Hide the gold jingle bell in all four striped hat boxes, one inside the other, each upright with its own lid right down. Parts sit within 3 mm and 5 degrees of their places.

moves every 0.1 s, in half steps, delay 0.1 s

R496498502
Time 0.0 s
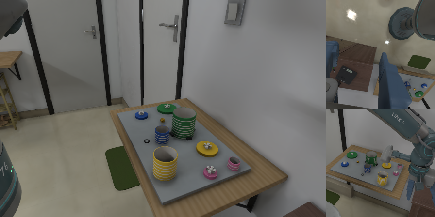C528 R455542275499600501463499593090e387426317

R500500513499494503500
R504506534498486505496
R513514559496476509500
R516520578495468512494
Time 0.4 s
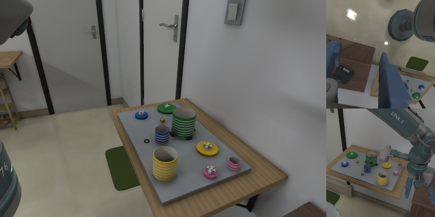C528 R456543279497600500457499590086e388426318

R517524586493464513500
R518526587493464513495
R520528586493464513500
R520528586493464513494
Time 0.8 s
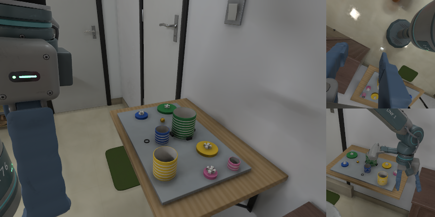C528 R460548295488599492436498577075e393427322

R520528586490464512500
R521528588489464510494
R521528588489462510500
R521528588491462509495
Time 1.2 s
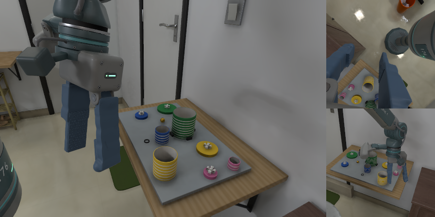C528 R465554313483597481419497559064e402430328

R523528587490464507500
R523528587488464506494
R523528587488464506500
R523528587488464506494
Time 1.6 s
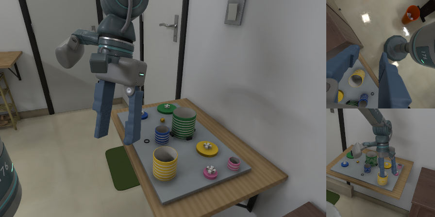C528 R471561330484594469407496536053e411434338

R525528586487464505500
R526528588486462503495
R524528589488462502500
R524528589488464502500
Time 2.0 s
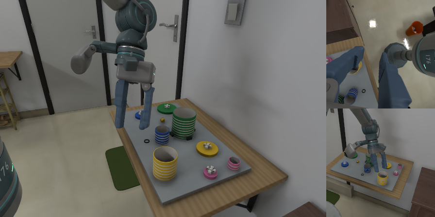C528 R476567348490589456401495511042e418440351

R525528586487464500500
R526530585484464499500
R526530588486462498500
R526530588486462498500
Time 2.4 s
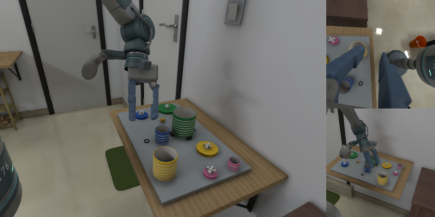C528 R482573365502584446401493486042e423448365

R526528588487462498500
R527528587487464496500
R527530587486464494500
R526530588486462494500
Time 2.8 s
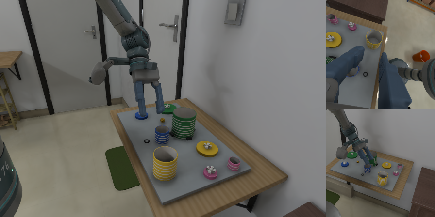C528 R488579383518578440408492462042e425457379

R526532590487462493500
R526530590489462492500
R527532587489462492500
R527532587488462490500
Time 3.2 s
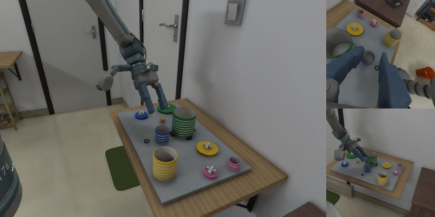C528 R493586402537571440420491440042e424468392

R528534589490462489500
R526536590490462489500
R526538588490462489500
R525542586491462487500
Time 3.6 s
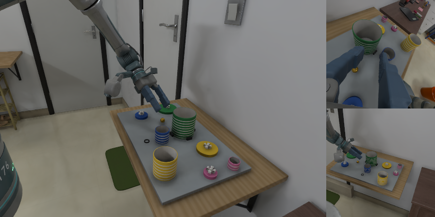C528 R499594420556563446438490423042e422480403

R521542570494470489500
R514538544496480493500
R507526519500490496500
hold
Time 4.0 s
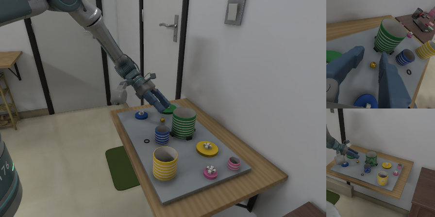C528 R503602433568557455452489413042e421492410

R499498498502498499500
hold
hold
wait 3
R499494494
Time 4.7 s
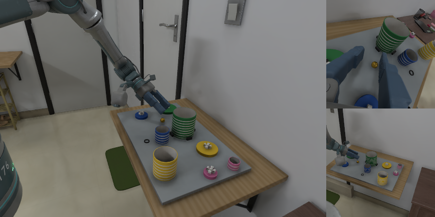C528 R503603433569557456453490412042e421494411

hold
hold
hold
R502514487500500500492
R504532478
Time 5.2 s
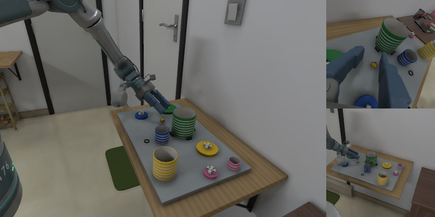C528 R503603433569557456453490412042e421493411

R505542479
R502536490
R500524496
R498518496
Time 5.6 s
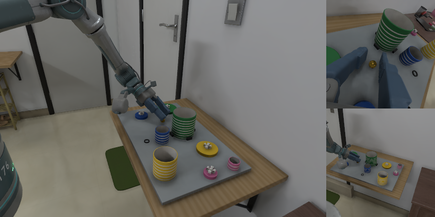C528 R504610430569557456453490412034e423498411

hold
hold
hold
R498498496500500500480
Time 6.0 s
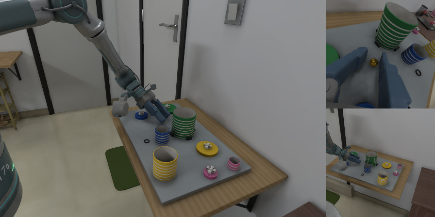C528 R504613430569557456453490412034e423500411

hold
hold
hold
hold
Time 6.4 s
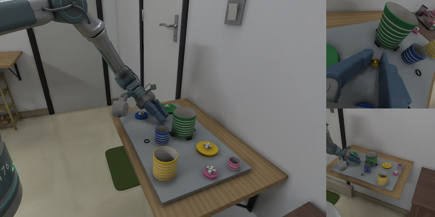C528 R504613430569557456453489412020e423500411

R499496498500500500492
hold
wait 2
R500470496
R501440493
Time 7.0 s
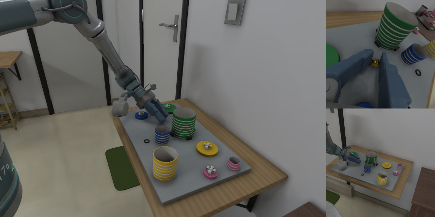C528 R504613430569557456453489412020e423500411

R505408488
R512396480
R526394468
R539404453
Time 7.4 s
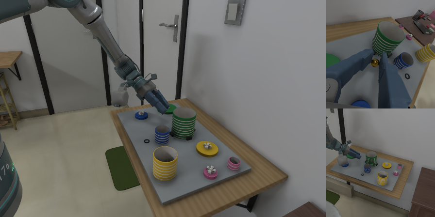C528 R505598428570557456453490412020e422488407

R553426437498500496500
R564448424
R571476416500500496500
R575494414500500496500
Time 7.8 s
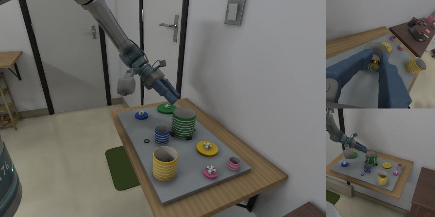C528 R515583417570556456453489412020e425476398

R575512414
R573522415498500496500
R571528416498500496500
R571532416500500496500
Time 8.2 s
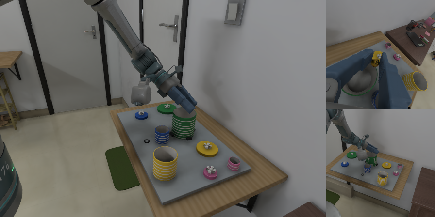C528 R531584400571555456453490412020e434477389

R571534416500500496500
R569538417
R565542421498500496500
R561546430
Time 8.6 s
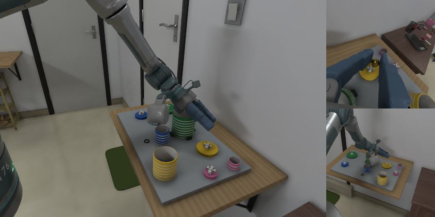C528 R545592383572553455453490412020e444484380

R541546449
R523536470
R506520490501498497500
R501504497
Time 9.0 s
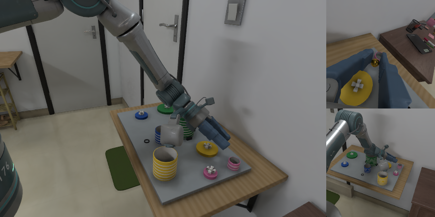C528 R554601372573552455453491412020e451494375

hold
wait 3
R497498499
R496498502
hold
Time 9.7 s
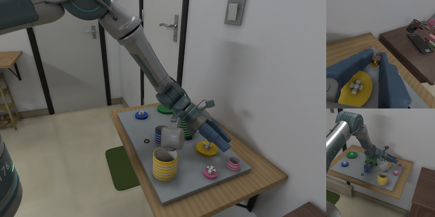C528 R555602372573551456453491412020e452495375

hold
hold
R511498486
R525498469
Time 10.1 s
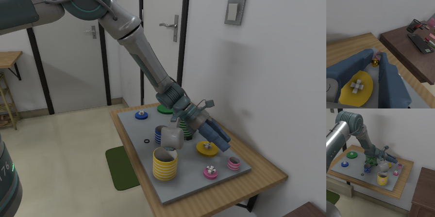C528 R555602372573551456453491412020e452495375

R535498459
R533500460500500500500
R524504472
R511512483
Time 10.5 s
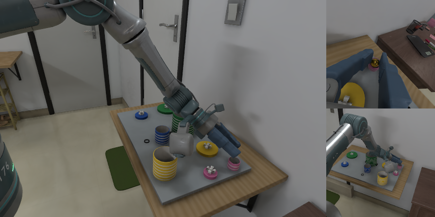C528 R561603365573552455453491412020e454497370

R503514494
R501514497
hold
R497500499
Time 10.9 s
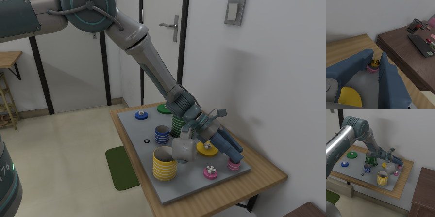C528 R563606364573551455453491412020e456500369

hold
hold
hold
R497498499500500500510
R497498499500500500505
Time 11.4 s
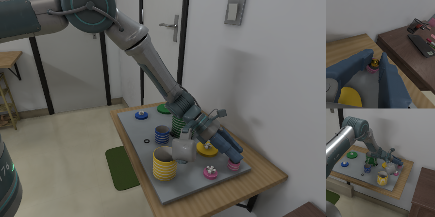C528 R563606364573551455453491412020e456501369

hold
hold
hold
hold
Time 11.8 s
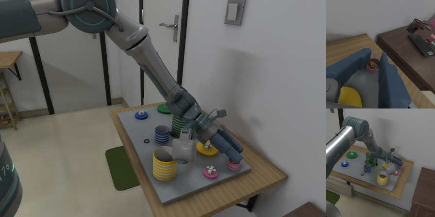C528 R562606364573552455453491412025e456501369

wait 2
R492480497
R482464491501502502508
R454458477502506504500
R428468461501510506509
R410484452502512508500
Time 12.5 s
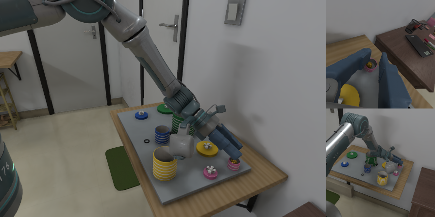C528 R559601362572553455452491413029e454494368

R410500452502512508500
R432518465501508506500
R463528481502506504500
R487522493
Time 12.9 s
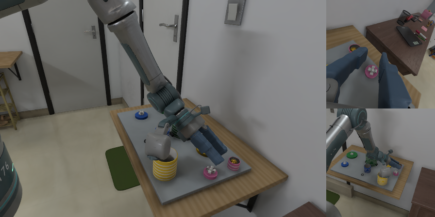C528 R542600354567556451447490416034e451484367

hold
hold
hold
hold
R497498499
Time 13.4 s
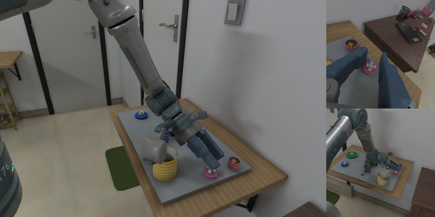C528 R541604353565557450445490417034e451485367

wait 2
R496510502
R495522503
R495526503
R498518501
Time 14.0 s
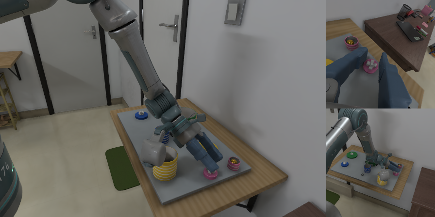C528 R540607353565557450445490417034e452487367

R498514501
R497512499
hold
hold
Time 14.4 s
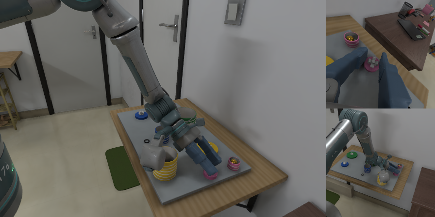C528 R540610354565557450445490417034e453490368

hold
R499498498500500500482
hold
hold
hold
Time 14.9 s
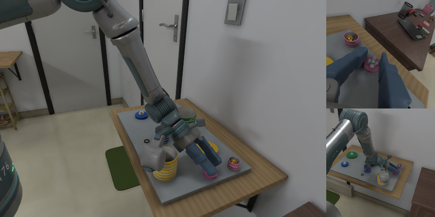C528 R541610353565557450445490417028e453490368

hold
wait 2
R497496499500500500490
hold
hold
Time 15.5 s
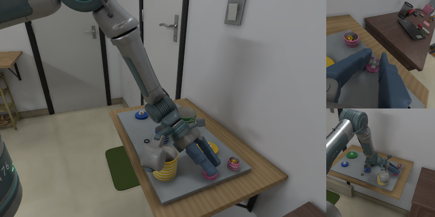C528 R541610353565557450445490417024e453490368

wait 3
R502476499500498500500
R511456499498494501500
R534448496498486501500
R554460492498478501500
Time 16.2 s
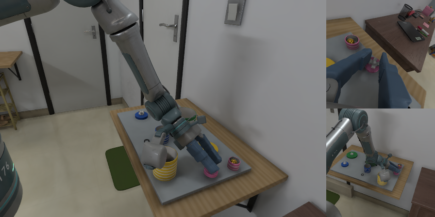C528 R542606353566557451447489416024e452487367

R559472492498476501500
R544480493498482501500
R521488498499490498500
R507492501499496498500
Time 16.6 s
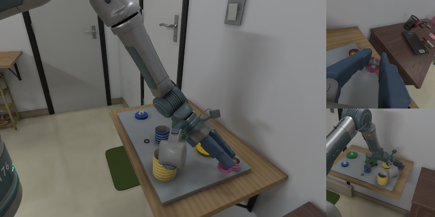C528 R552601352571558460459487410024e453485361

R498496501
hold
hold
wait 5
R509498513
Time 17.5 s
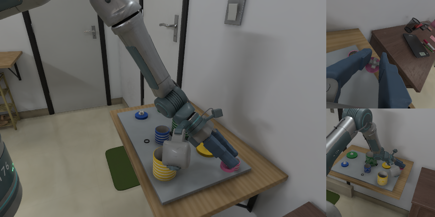C528 R553600352572557461461487409024e453485361

R522500529
R535502545
R539500549
R533498542
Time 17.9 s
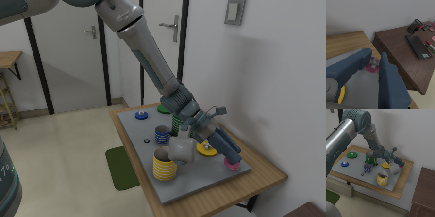C528 R559601358572557461460487409024e454488363

R522498529
R509502513
R502506504
R497510499
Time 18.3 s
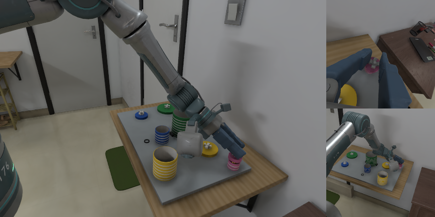C528 R563601363572557461461487409024e455493366

R497512499
R499512498
R497514499
R497514499
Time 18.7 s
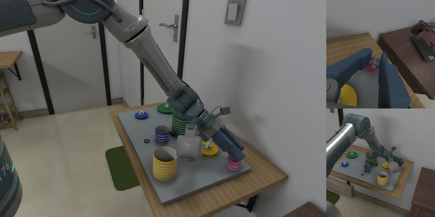C528 R563604363572557461461487409024e456496366

R497514499
hold
hold
R497492499
